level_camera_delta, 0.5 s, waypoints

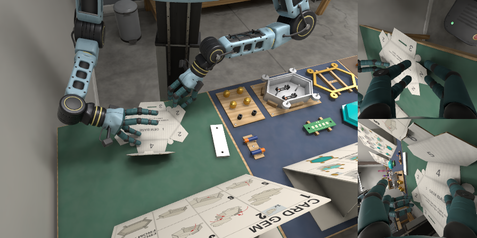R -99 583 362, 87 50 4, -49 87 -6, 112, tips 19 -66 131, 19 66 131, -19 66 130, -19 -65 131. L 3 609 499, -50 82 -27, 73 57 39, 24, tips 19 20 131, 19 -20 131, -19 -20 131, -19 23 132. Base. Camera 654, 1 82 57, 100 -2 0

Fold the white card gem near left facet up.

R499504500500500499500i500499500m500520490r500500500 L491489493500500500501t500499501i500500500m500500500r500492497 B500500500
